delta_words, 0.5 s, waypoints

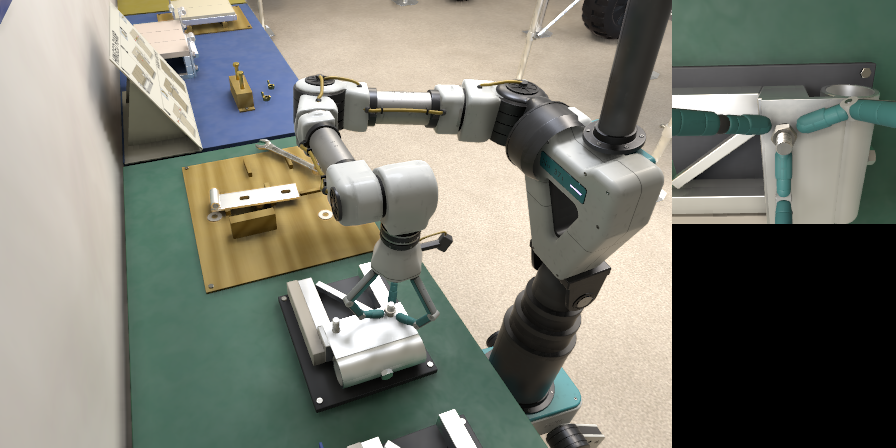R 97 689 518, 0 100 0, -20 0 -98, 25, tips 0 -19 167, 17 9 167, -16 9 167. Base. Camera 730, 0 66 75, 100 0 0

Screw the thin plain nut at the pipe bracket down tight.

R right 0 cw 18 close 10t500506500i495497500m504498500 B500500500
